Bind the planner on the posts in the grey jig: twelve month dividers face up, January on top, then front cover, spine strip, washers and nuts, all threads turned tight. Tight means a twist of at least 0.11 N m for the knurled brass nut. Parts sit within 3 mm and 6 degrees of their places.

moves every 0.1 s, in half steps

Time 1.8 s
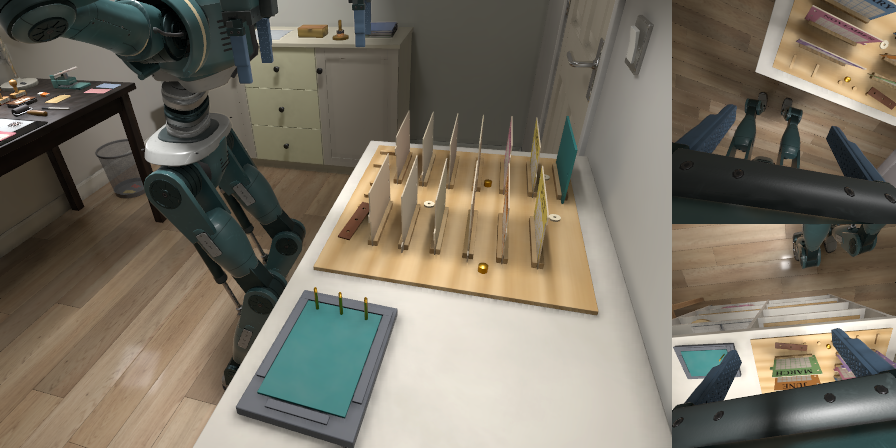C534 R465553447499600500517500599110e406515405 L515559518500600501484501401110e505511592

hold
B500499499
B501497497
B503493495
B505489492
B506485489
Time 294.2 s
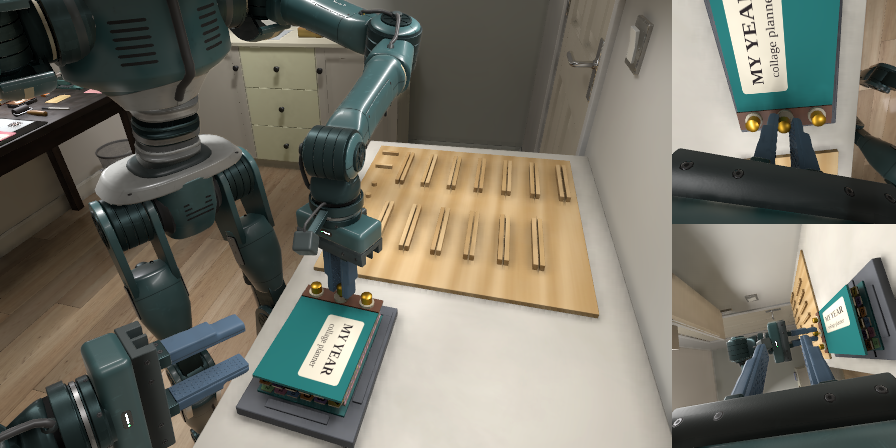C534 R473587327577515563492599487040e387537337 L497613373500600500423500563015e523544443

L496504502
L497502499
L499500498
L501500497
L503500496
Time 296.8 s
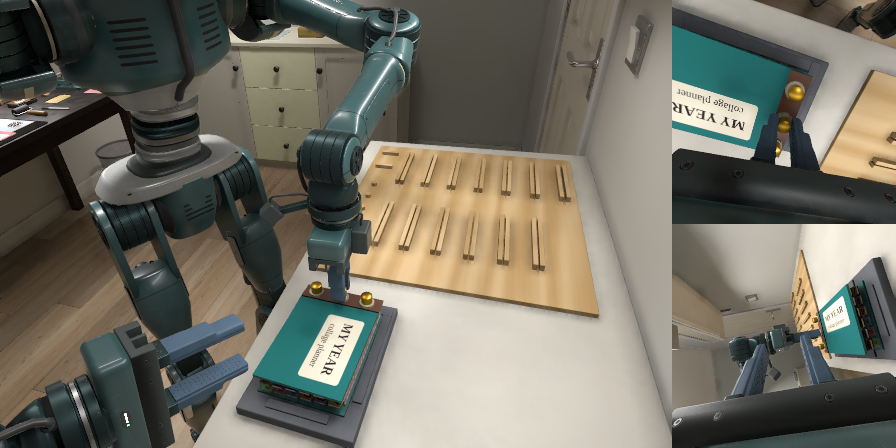C534 R473586327577515563492599487040e387537337 L497614374500600501537499593015e522542442

L504502498500626500500
L504502498497626499500
L504502498497624499500
L504502498500624500500
L503502496499626498500
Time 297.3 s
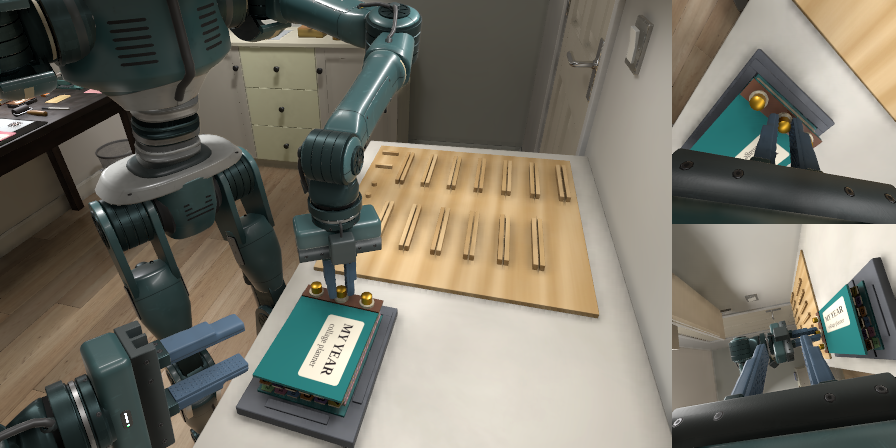C534 R473586327577515563492599487040e387537337 L497614374500600500600500507015e523541442

L503502496497626499500
L503502496498624501500
L501502497500624500500
L501502497497626499500
L501502497498626501500
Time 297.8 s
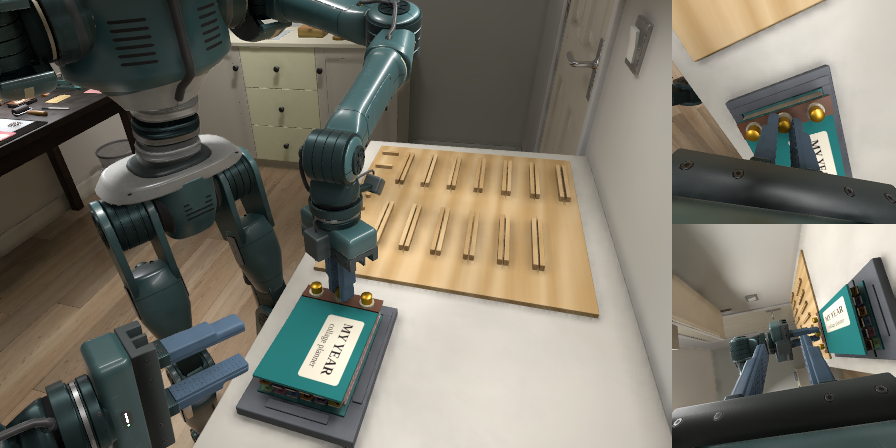C534 R473586327577515563492599487040e387537337 L497614374500600500560500420015e523539441

L501502497500626500500
L501502497497626499500
L501502497498626501500
L499502498500624500500
L499502498499626498500
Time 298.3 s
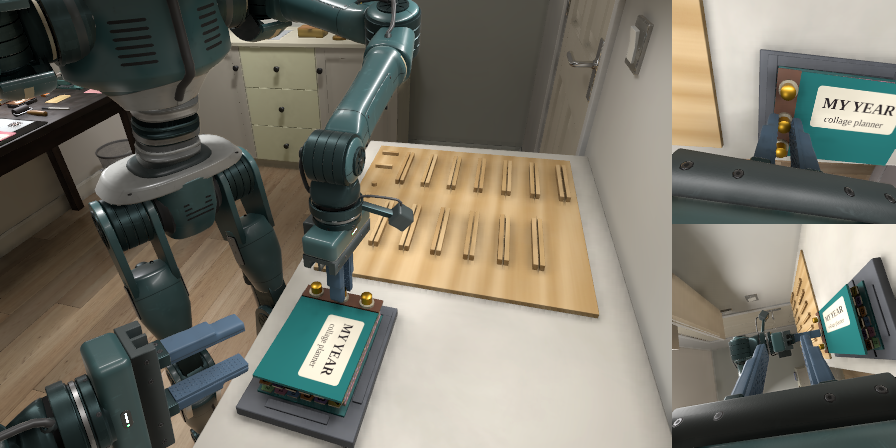C534 R473586327577515563492599487040e387537337 L497614373500600500445500417015e523538441

L500502500498626501500
L500502500498626501500
L500502500500620500500
L500502500500600500500
L502502499500576500500
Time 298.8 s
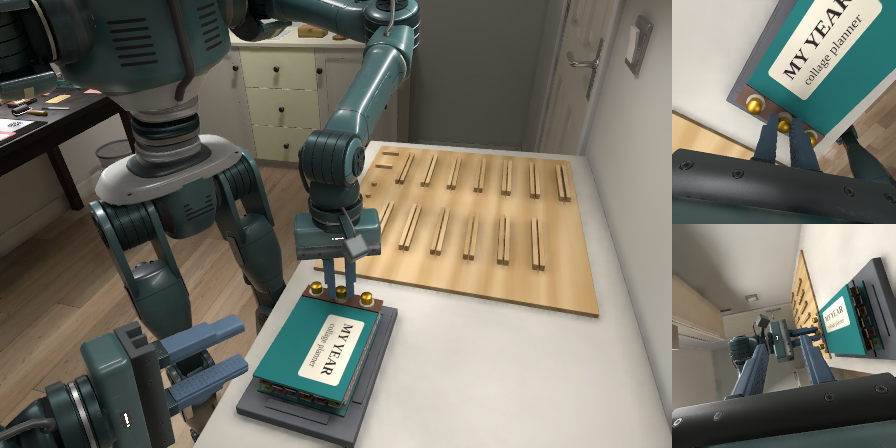C534 R473586327577515563492599487040e387537337 L497614373500600501400500503015e522538440

L502502499498544501500
hold
hold
hold
L502502499500482500510
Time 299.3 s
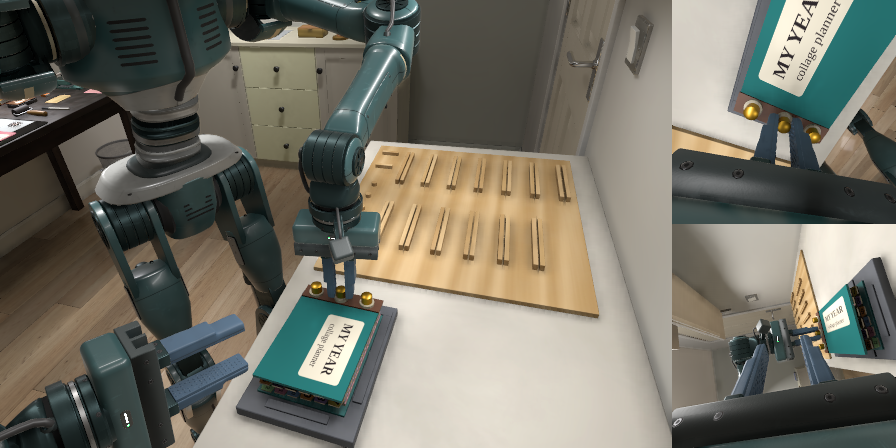C534 R473586327577515563492599487040e387537337 L497614373500600500401500516015e522537441

L502502499500462500507e501496502
L502502499500430500500
L500498500498402501500
L498498501498388501500
L500500500501384502500
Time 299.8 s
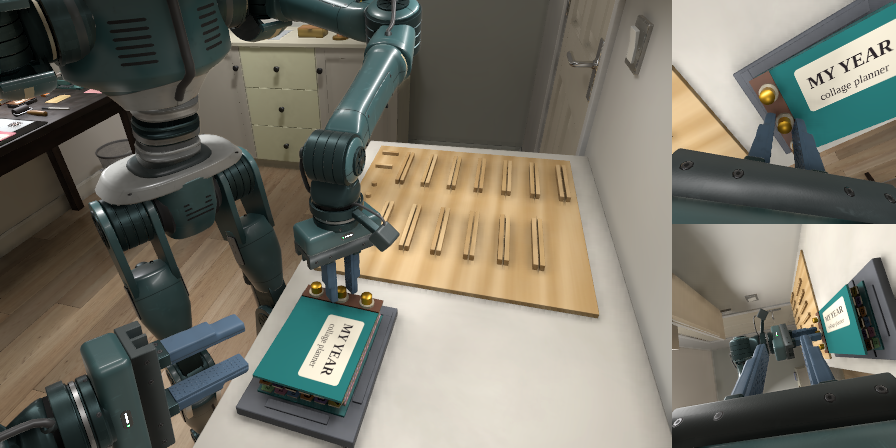C534 R473586327577515563492599487040e387537337 L497614373500600500418500443022e523537441

L499500498501384502500
L499500498500384500500
L498500501500384500500
L501500502501386502500
L500500500501386502500
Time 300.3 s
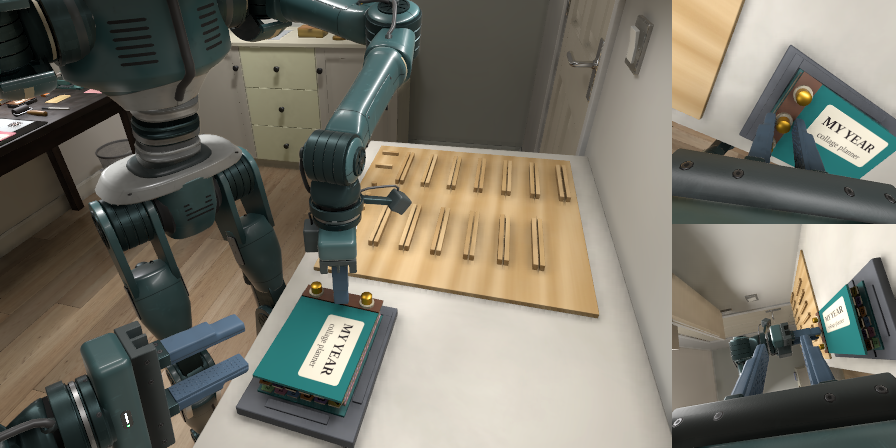C534 R473587327577515563492599487040e387537337 L497614373500600500498500400022e523539441

L502500499500386500500e501498502
L500500500500384500500
L500498500500386500500
L500500500500386500500
L500500500500386500500
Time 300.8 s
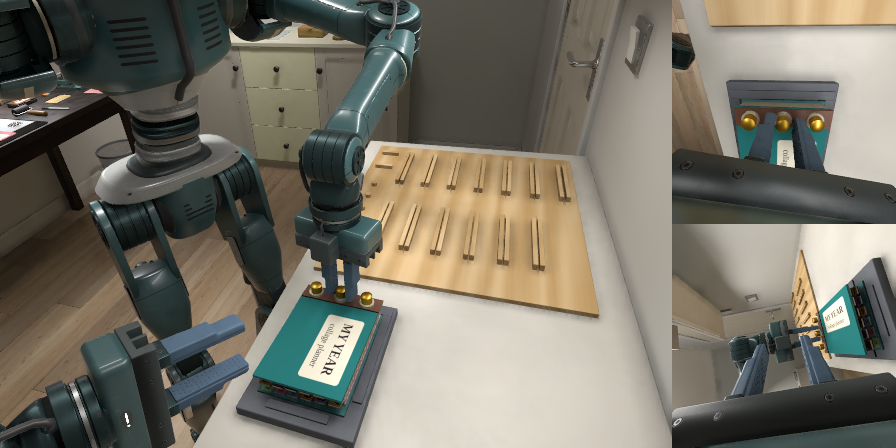C534 R473587327577515563492599487040e387537337 L497614373500600499585500447022e523539441

L500500500500384500500
L500500500501384502500
L500500500501382502500
L501500502500384500500
L500500500500384500500
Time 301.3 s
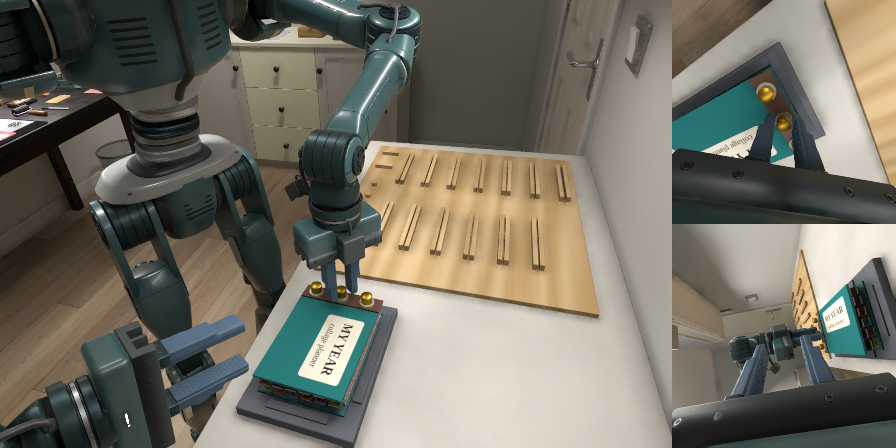C534 R473587327577515563492599487040e387537337 L497614373501600500583500556022e523541442

L500500500500386500500
L500500500501386502500e499502498
L500500500501384502500
L500500500502384499500
L500500500502384499500
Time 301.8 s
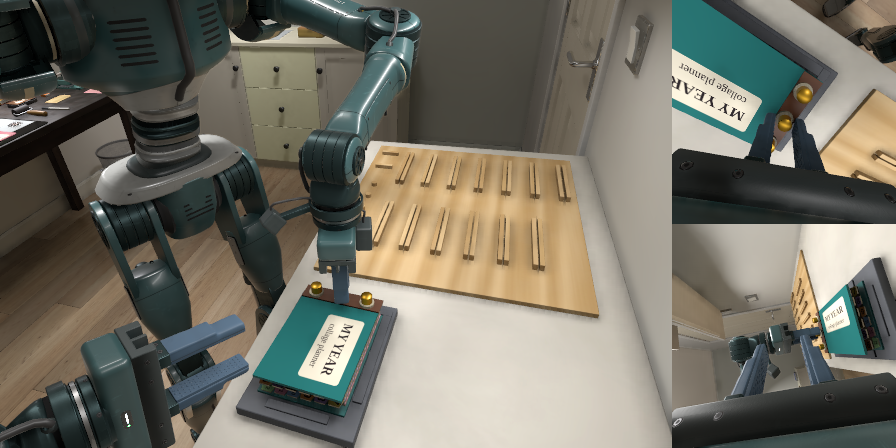C534 R473587327577515563492599487040e387537337 L497614373501600501494499600022e522542442

L500500500500384500500
L500500500500388500500
L500500500501408502500
L500500500501432502478
L500500500500476500500
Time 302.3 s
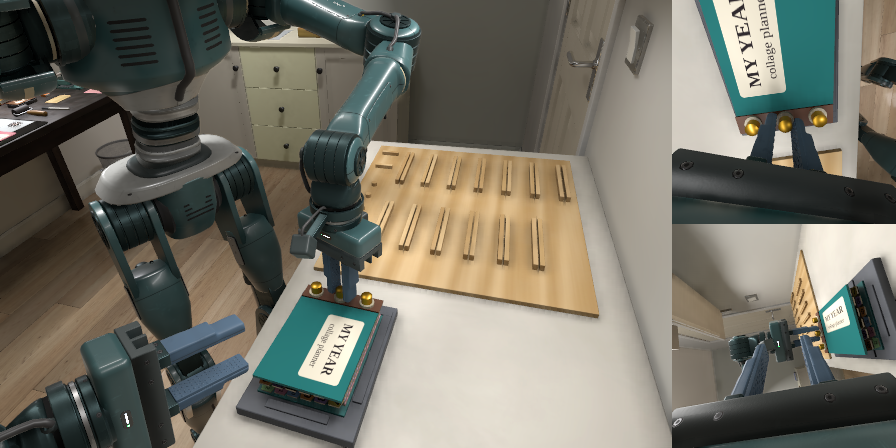C534 R473587327577515563492599487040e387537337 L497614373500600501426499567019e522544442

L500502500500520500500
L502502499499566498500
L502502499499600498500
L502502499499614498500
L502502499497616499500
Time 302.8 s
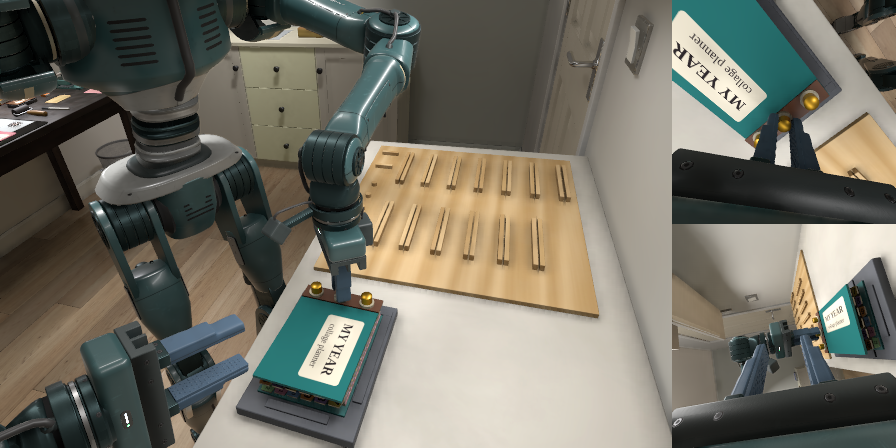C534 R473586327577515563492599487040e387537337 L497614373500600501487499599015e522543442

L502502499497616499500
L502502499499616498500
L502502499499614498500
L502502499498614501500
L502502499498616501500
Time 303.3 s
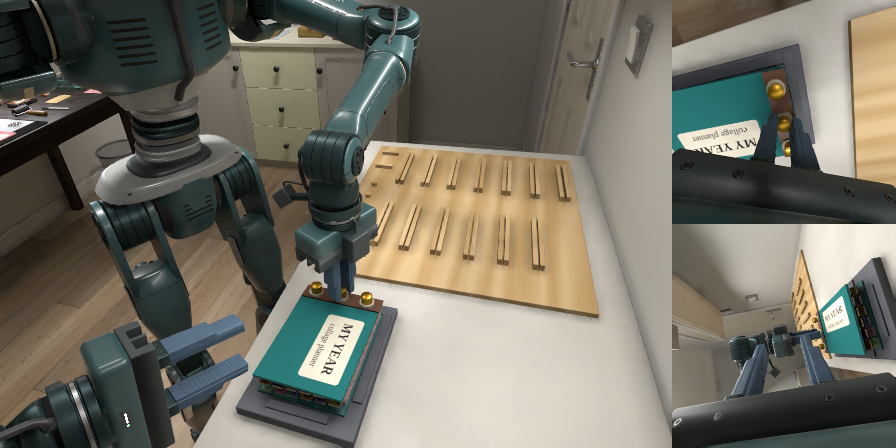C534 R473586327577515563492599487040e387537337 L497614373500600500579500562015e522541442

L502502499497614499500
L502502499500616500500
L502504499500616500500
L502504499498616501500
L502504499498614501500
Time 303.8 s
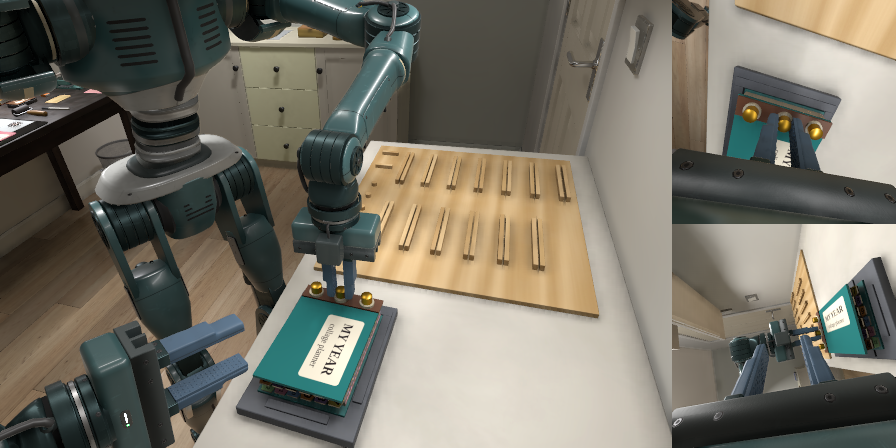C534 R473586327577515563492599487040e387537337 L497614373501600500593499463015e522540441

L502504499498614501500
L502504499500616500500
L503504501500616500500
L503504501500616500500
L503504501500614500500
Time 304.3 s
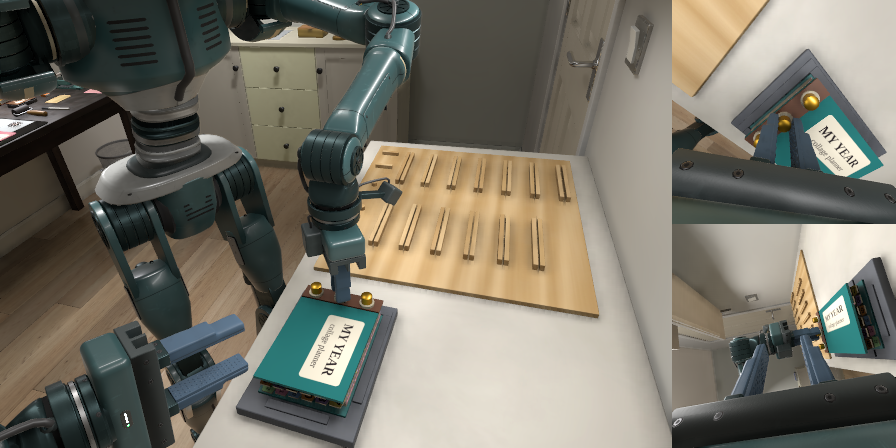C534 R473586327577515563492599487040e387537337 L497614373500600499515499401015e523539441

L502504499500614500500
L502504499500616500500
L502504499500616500500
L502504499500616500500
L502504499500616500500
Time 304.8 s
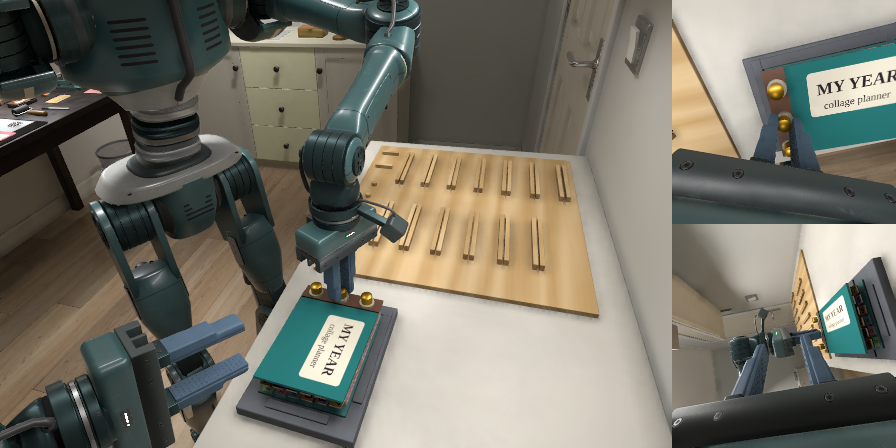C534 R473586327577515563492599487040e387537337 L497614373499600500422499437015e523538441

L502504499500616500500
L502504499500614500500
L502504499499596498500
L502504499499572498500
L502504499500540500500
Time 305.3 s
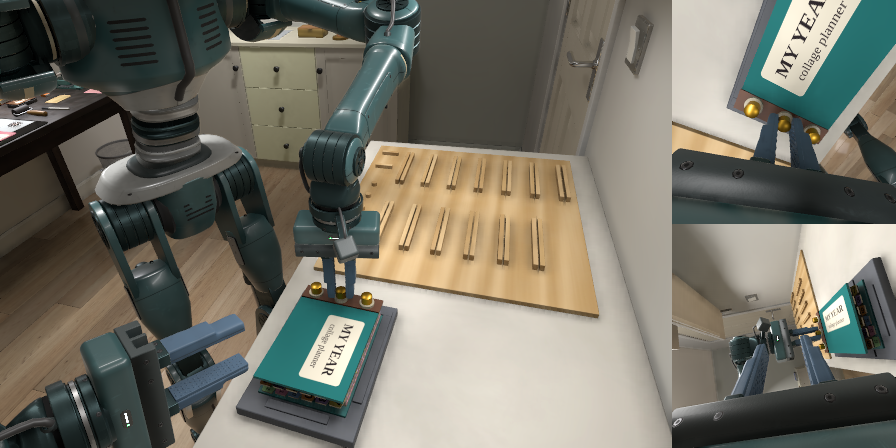C534 R473586327577515563492599487040e387537337 L497614373499600500401499511015e522537441

hold
hold
hold
L502504499500484500510e500496500
L502502499500462500507
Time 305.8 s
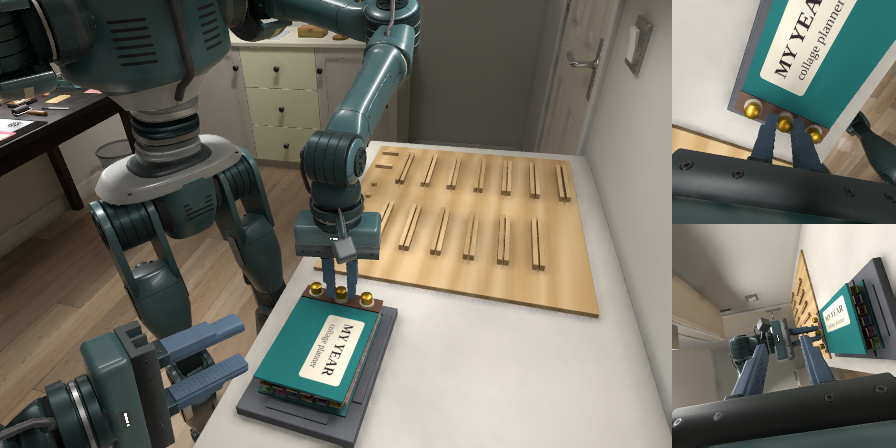C534 R473586327577515563492599487040e387537337 L498615374499600501400499510023e522537441

L499502498500428500500
L497500499500402500500
L498500501500388500500
L500498500500386500500
L500498500500386500500
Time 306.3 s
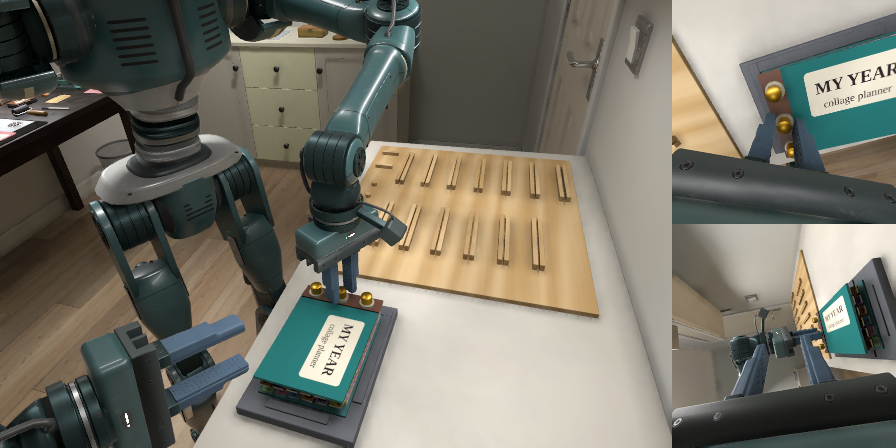C534 R473587327577515563492599487040e387537337 L497615373500600500431500428022e523538441

L500500500501386502500
L500500500501382502500
L502500499500382500500
L500500500500386500500
L500500500500384500500
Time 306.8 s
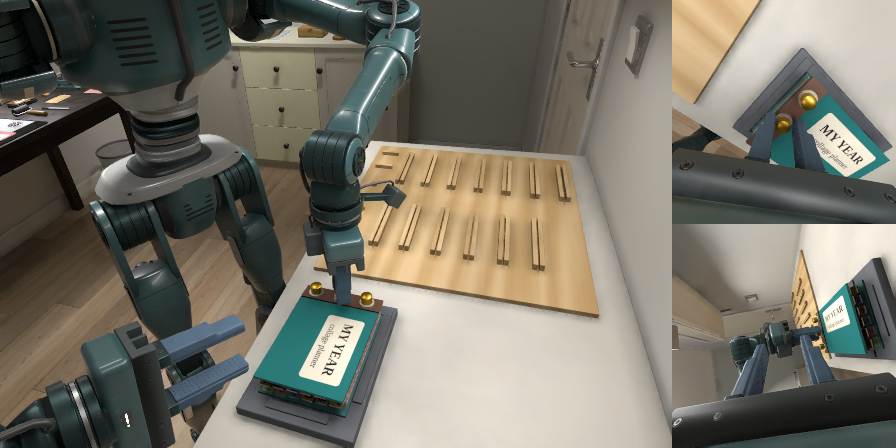C534 R473587327577515563492599487040e387537337 L497615373500600499517499402022e523539441

L500500500501384502500e501500502
L500500500500384500500
L500498500500384500500
L500498500500384500500
L502500499501382502500
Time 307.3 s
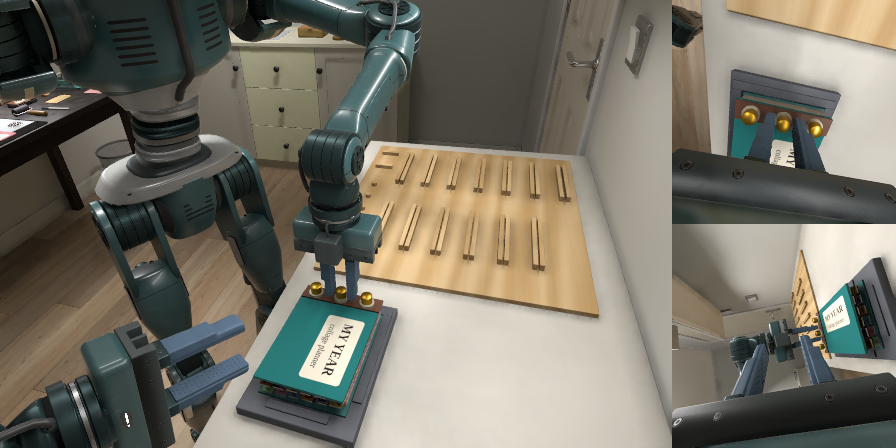C534 R473587327577515563492599487040e387537337 L497614373500600499594499465022e523539441

L500500500501384502500
L500500500500386500500
L500500500500384500500
L501500502500384500500
L501500502500386500500
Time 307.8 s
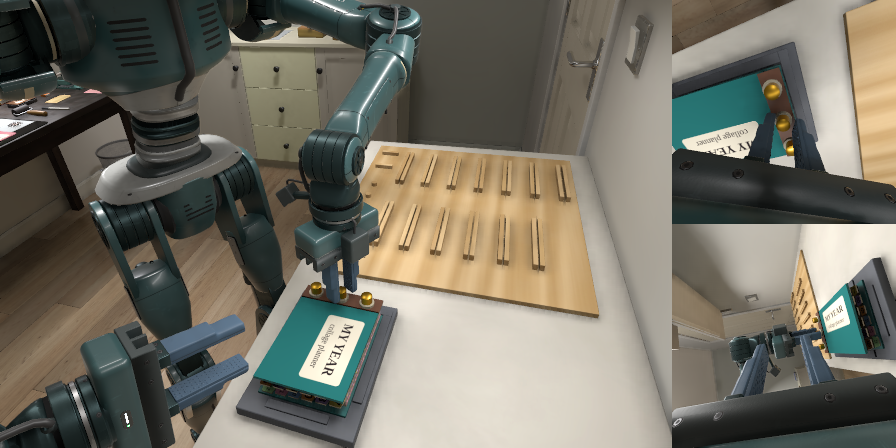C534 R473586327577515563492599487040e387537337 L498614373501600500577500564022e523541442

L500500500501384502500e499500498
L500500500501384502500
L500500500502386499500
L500500500502386499500
L500500500500386500500
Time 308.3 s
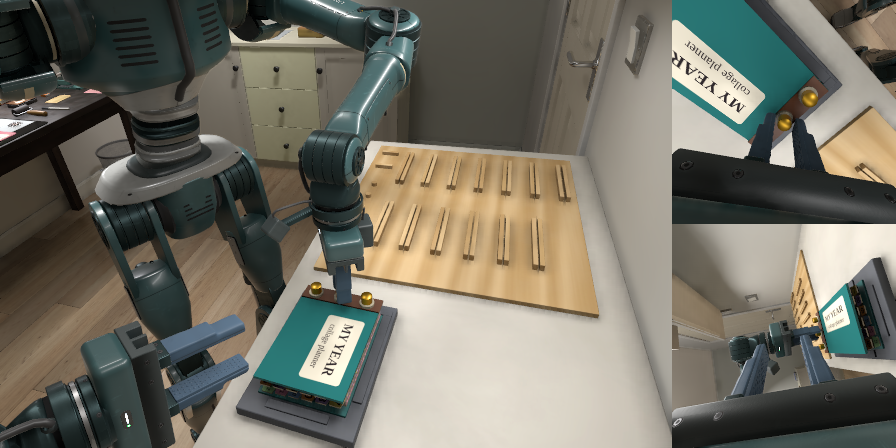C534 R473587327577515563492599487040e387537337 L498614373501600501473500596022e522542442

L498502501500386500500
L498502501501406502500
L500500500501430502478
L502500499500476500500
L500500500499522498500
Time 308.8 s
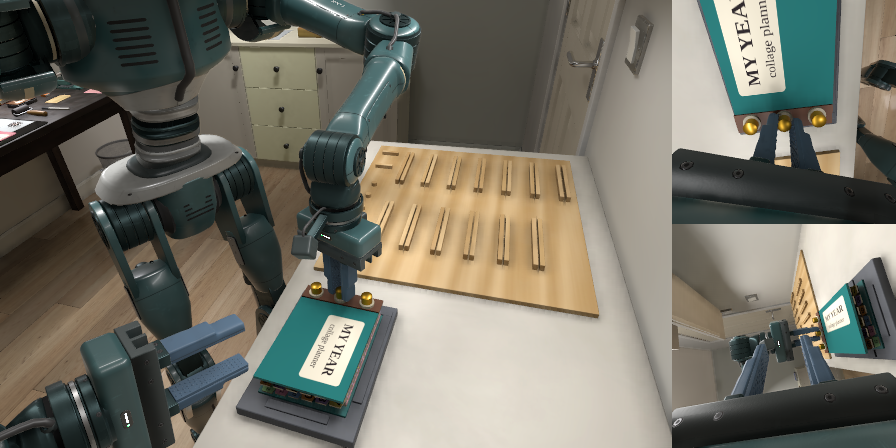C534 R473586327577515563492599487040e387537337 L497614373500600501424499565016e522544442

L502500499499568498500
L502500499500598500500
L502500499500612500500
L500500500497616499500
L500500500497616499500
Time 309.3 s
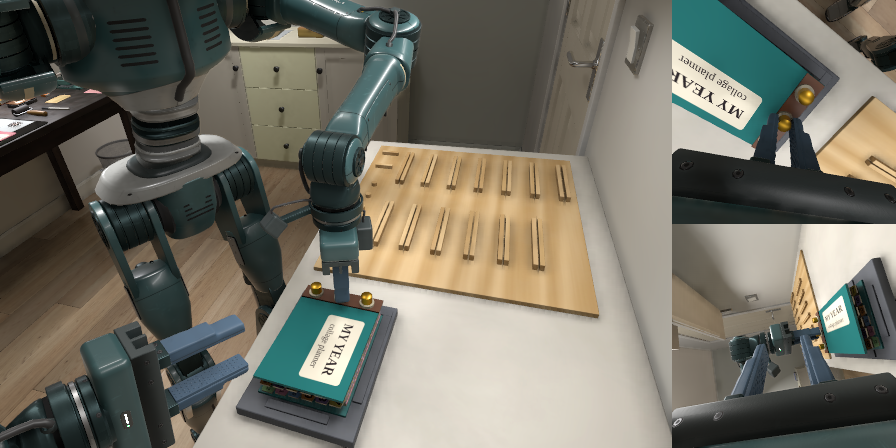C534 R473587327577515563492599487040e387537337 L497614373500600500507500600015e522542442

L500502500499616498500
L500502500499616498500
L500502500500616500500
L500502500500616500500
L500502500500618500500
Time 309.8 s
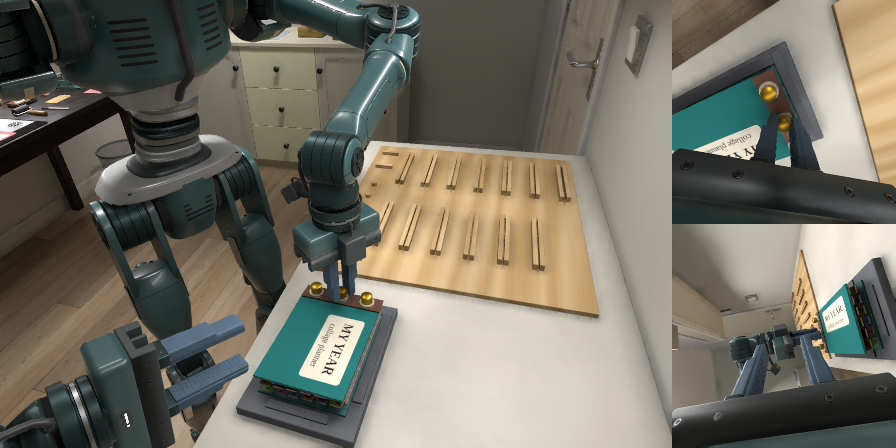C534 R473587327577515563492599487040e387537337 L497614373501600500590499545015e522541441

L501502502498616501500
L501502502498616501500
L502502499500616500500
L502502499500616500500
L502502499500616500500
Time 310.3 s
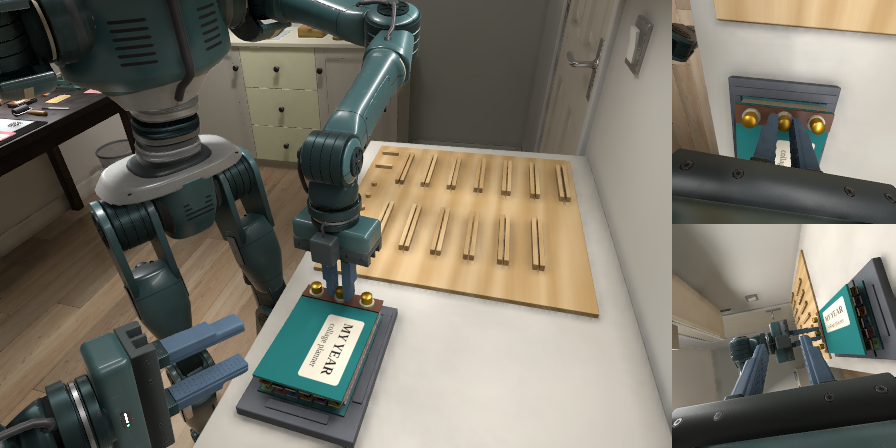C534 R473586327577515563492599487040e387537337 L497615373500600500583499445015e522540441

L503502501498616501500
L503504501498614501500
L504504498500614500500
L504502498500616500500
L504502498500616500500
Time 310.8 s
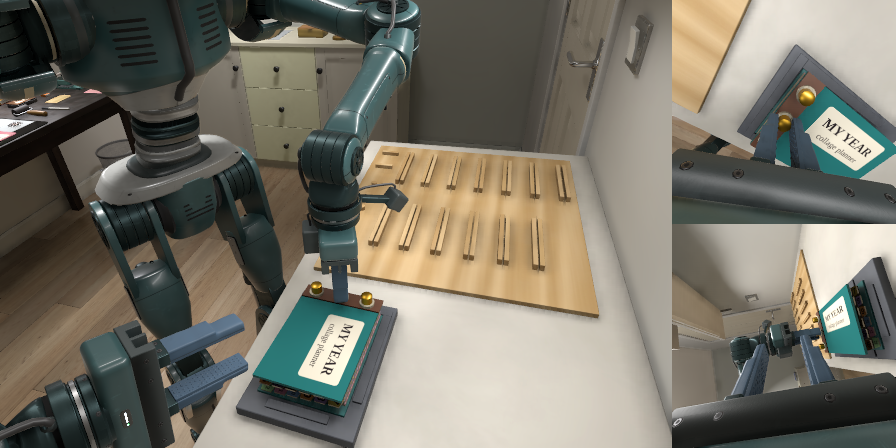C534 R473586327577515563492599487040e387537337 L497615373500600500494500400015e523539441

L504502498500616500500
L504502498500614500500
L504502498500614500500
L504502498499616498500
L503502496499616498500
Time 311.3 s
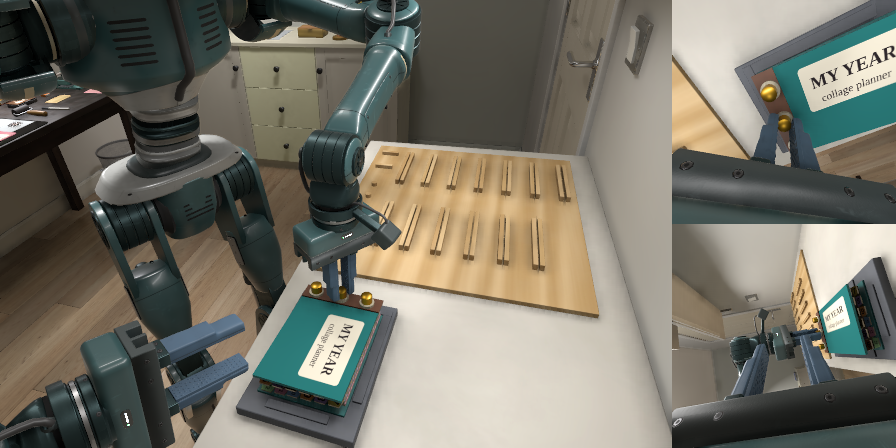C534 R473586327577515563492599487040e387537337 L497615374500600500411500454015e523538441

L503502496500612500500
L503502496500596500500
L503502496499572498500
L503502496499540498500
hold
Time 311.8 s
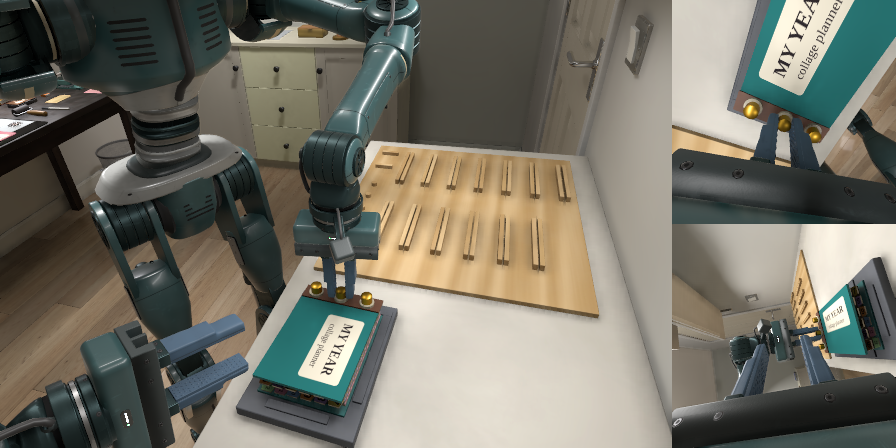C534 R473586327577515563492599487040e387537337 L497615374500600501401500517015e522537441

L501502497500502500500
hold
hold
L501502497500482500510e499494498
L501502497500462500507
L501502497500430500500
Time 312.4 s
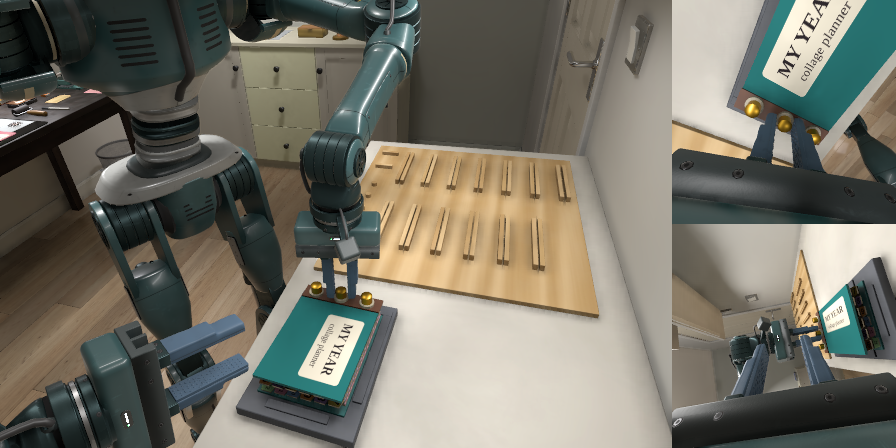C534 R473586327577515563492599487040e387537337 L497615374499600501400499509019e522537440

L499500498500402500500
L499498498500386500500
L500500500500384500500
L500500500500384500500
L500500500500384500500
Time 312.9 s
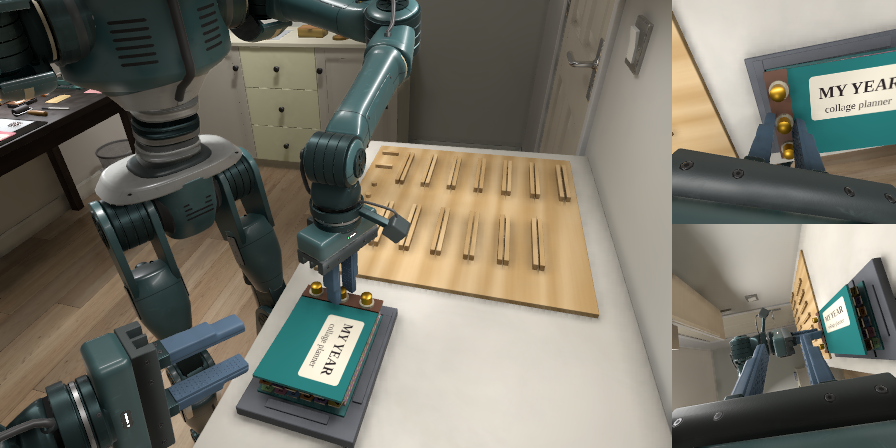C534 R473586327577515563492599487040e387537337 L497615373500600500432500427022e523538441

L500498500500386500500
L500500500500384500500
L500500500500384500500
L500500500501384502500
L500500500501384502500
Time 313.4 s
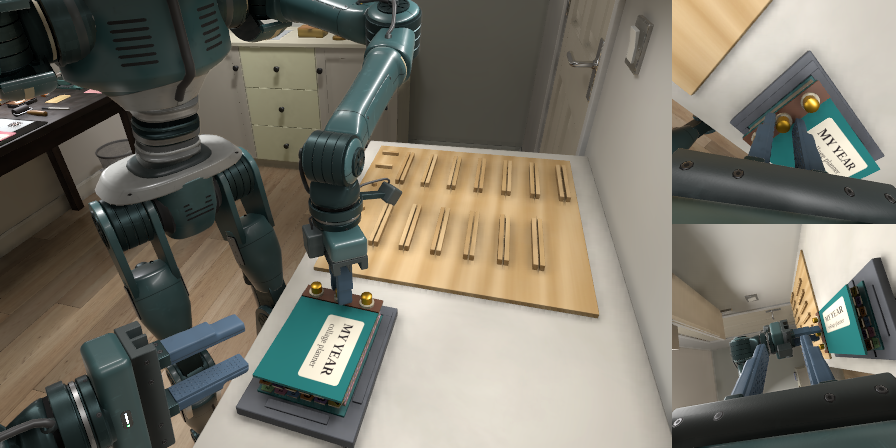C534 R473587327577515563492599487040e387537337 L497615373500600500538500407022e523539441

L500500500500384500500
L500500500500384500500
L500500500500386500500
L502500499500382500500
L502500499500384500500e499498498
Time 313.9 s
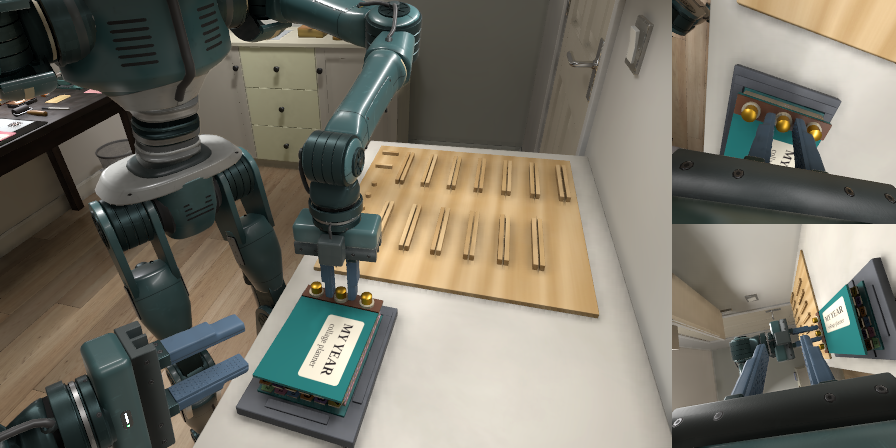C534 R473587327577515563492599487040e387537337 L497615373500600500599500486022e523540441

L500500500500384500500
L500500500500384500500
L498500501501384502500
L500500500501384502500
L500500500500386500500
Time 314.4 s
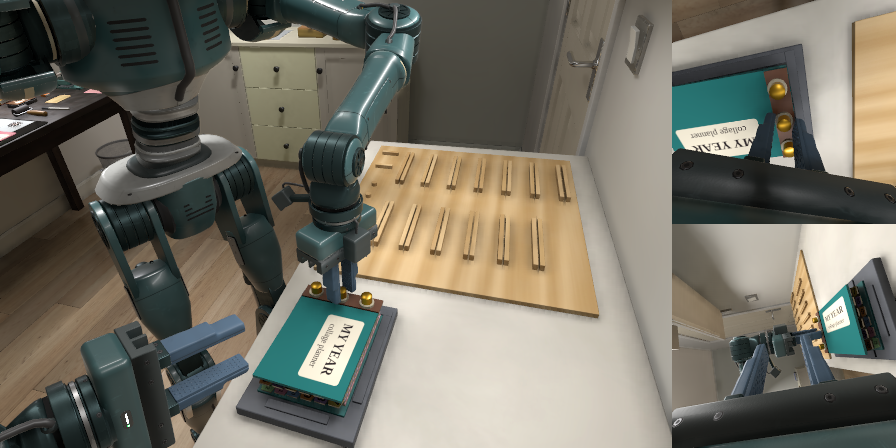C534 R473587327577515563492599487040e387537337 L497615373500600500562500579022e522541442

L500500500500384500500
L501500502500384500500
L501500502501386502500
L500500500501386502500
L500500500502388499500
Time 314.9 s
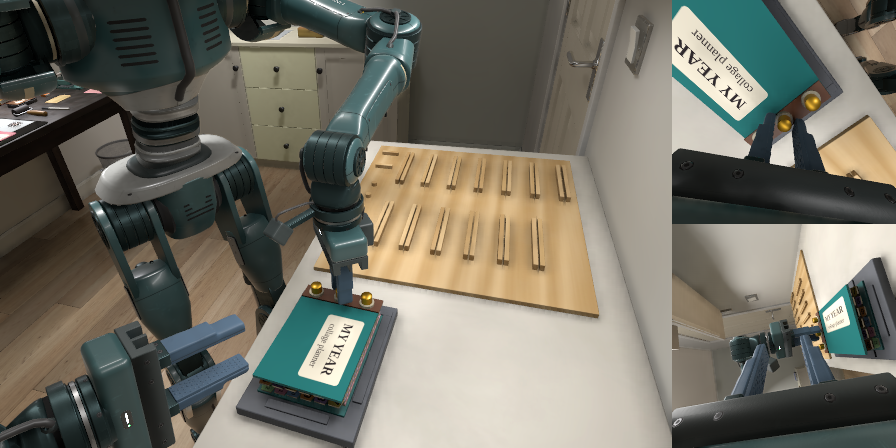C534 R473587327577515563492599487040e387537337 L498615373500600500464500593022e522543442

L500500500502404499500
L500500500500432500478
L500500500500478500500
L500500500500524500500
L502500499500570500500
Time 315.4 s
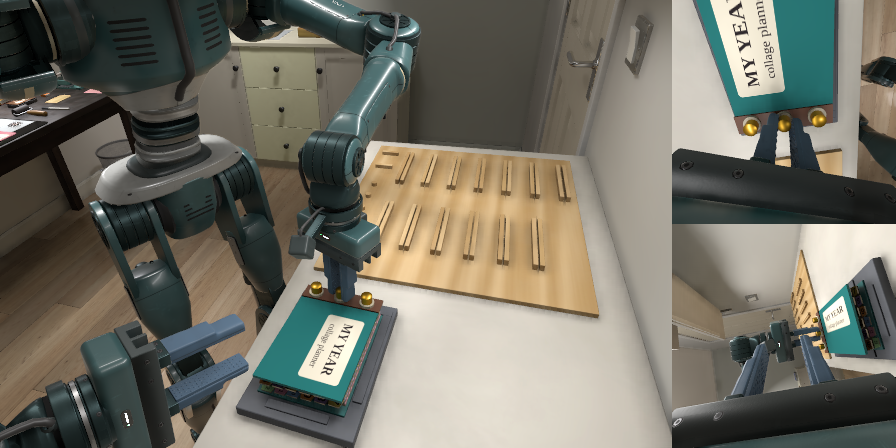C534 R473586327577515563492599487040e387537337 L497615374500600501429500571015e522544442

L502500499500602500500
L502500499500620500500
L502502499498622501500
L502502499497620499500
L500502500499620498500
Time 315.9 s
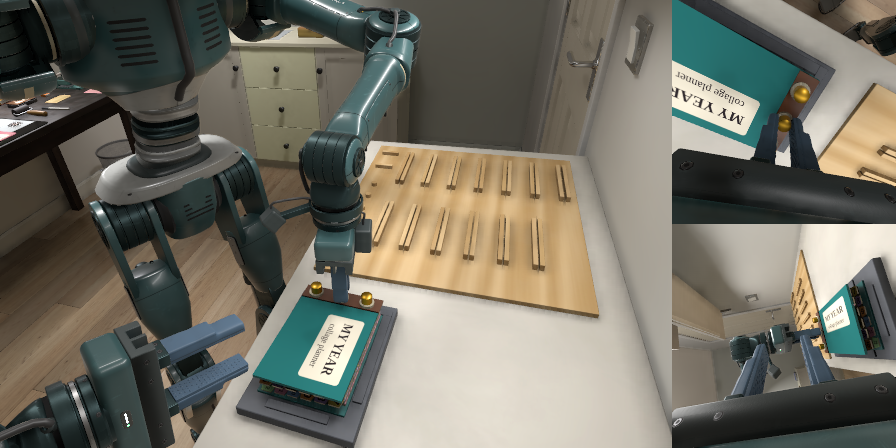C534 R473586327577515563492599487040e387537337 L497615373500600500522500598015e522542442

L500502500500620500500
L500502500500622500500e501486497
L500502500497622499500
L502502499498622501500
L502502499500620500500
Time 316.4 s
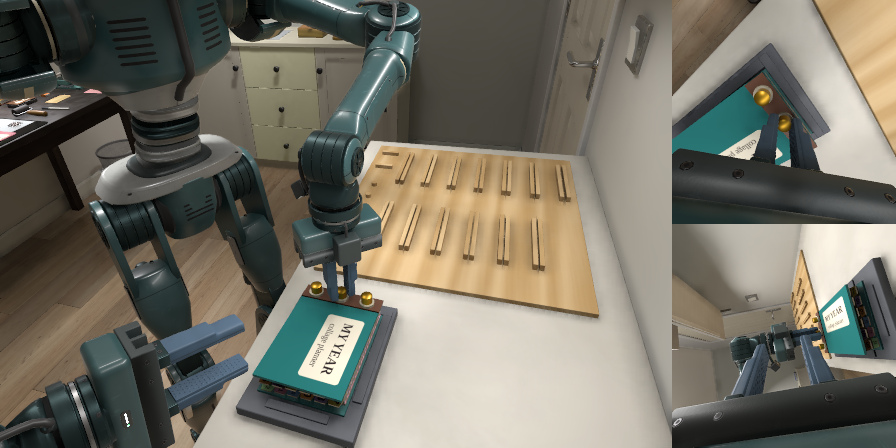C534 R473586327577515563492599487040e387537337 L497615373500600500597500525015e523540441

L502502499499620498500
L502504499499622498500
L502504499498622501500
L502504499498620501500
L502504499500620500500
